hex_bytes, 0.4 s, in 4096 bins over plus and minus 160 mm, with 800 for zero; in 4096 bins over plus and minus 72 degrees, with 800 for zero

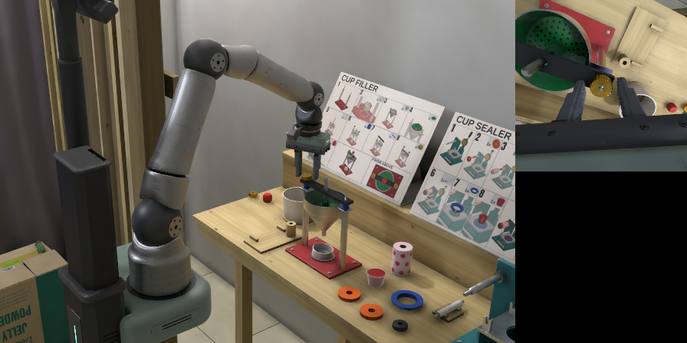R 138 842 1865, 0 100 0, -90 0 44, 40. Camera 1075, 0 41 91, 100 0 0

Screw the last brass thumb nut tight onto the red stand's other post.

7508D66478017FE761A3F
